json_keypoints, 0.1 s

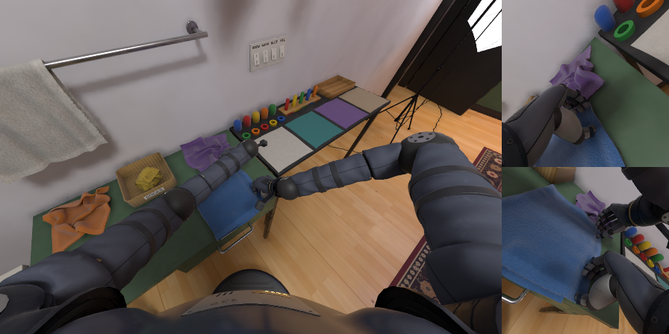R 467 -40 817, 1 1 -100, 79 61 2, 36, tips 15 21 124, 21 72 126, 4 72 125, -13 73 121, -27 75 109. L 640 91 817, -7 16 -98, -79 -61 -4, 35, tips 15 -22 124, 21 -72 125, 4 -72 125, -13 -73 122, -27 -75 110. Base. Head 0 52. Camera 124 0 1456, 62 0 -79, 0 -100 0
{"right": {"points": [465.6, -41.4, 937.2, 445.2, -56.7, 816.7, 489.5, -22.6, 817.8], "thumb": [14.9, 21.3, 124.5], "index": [20.8, 72.3, 125.7], "middle": [4.0, 72.1, 124.9], "ring": [-12.6, 72.8, 121.5], "little": [-27.3, 74.6, 109.1]}, "left": {"points": [647.9, 71.4, 935.6, 617.8, 74.0, 816.3, 661.4, 107.6, 818.7], "thumb": [14.9, -22.1, 124.1], "index": [21.1, -72.5, 125.0], "middle": [4.2, -72.0, 125.1], "ring": [-12.8, -73.1, 122.0], "little": [-27.3, -75.1, 109.7]}, "base": [0.0, 0.0, 0.000], "head": [-0.001, 0.907]}

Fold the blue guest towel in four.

{"right": {"points": [465.9, -40.3, 934.1, 447.4, -54.2, 813.6, 487.5, -23.3, 814.6], "thumb": [14.9, 25.3, 124.5], "index": [20.8, 66.3, 124.7], "middle": [4.0, 69.1, 124.9], "ring": [-12.6, 68.8, 121.5], "little": [-27.3, 70.6, 109.1]}, "left": {"points": [647.1, 71.4, 933.5, 618.5, 75.2, 814.2, 658.9, 106.3, 816.4], "thumb": [14.9, -25.1, 124.0], "index": [21.1, -68.4, 125.0], "middle": [4.2, -68.0, 125.1], "ring": [-12.8, -68.1, 122.0], "little": [-27.3, -73.1, 109.7]}, "head": [0.001, 0.907]}
